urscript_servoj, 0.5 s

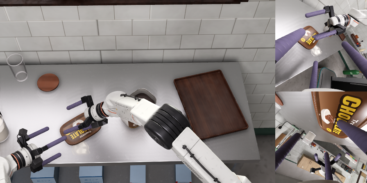R joints 128 -8 -11 87 112 -50 -18, 807 -131 67, 57 54 -62, -45 -43 -79, 116. L joints 95 22 65 52 24 -75 -21, 768 -17 117, -6 -94 -34, -59 -25 77, 116. Torso joints 642. Camera 81 265 1463, 38 -41 -83, -73 -69 1
servoj([2.2376, -0.1375, -0.1915, 1.5193, 1.9569, -0.8743, -0.3068]) # right
rq_move(0) # right
servoj([1.6554, 0.3861, 1.1387, 0.9101, 0.4132, -1.3048, -0.3727]) # left
rq_move(0) # left
set_torso([0.642])

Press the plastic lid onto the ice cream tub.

servoj([2.2167, -0.1548, -0.3043, 1.3954, 1.7433, -0.9886, -0.1475]) # right
servoj([1.6180, 0.3276, 1.1533, 0.8137, 0.4354, -1.3845, -0.3611]) # left
